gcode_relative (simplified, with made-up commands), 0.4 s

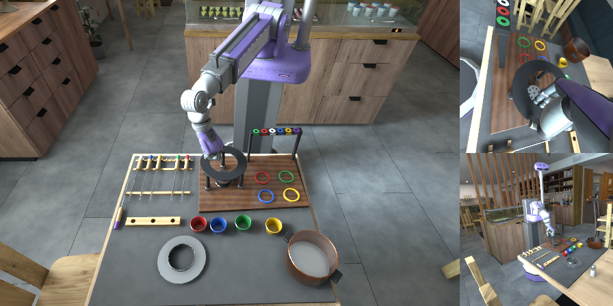R 544 -125 152, -19 -31 -93, 40 84 -36, 20, tips 14 34 121, 23 70 123, 6 68 123, -8 29 69, -18 29 63. Base. Camera 1182 55 841, -68 -11 -72, -19 98 3

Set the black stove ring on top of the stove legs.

G91 G1 X0.6 Y0.0 Z-0.3 A1.0 B0.4 C1.5 S4.5
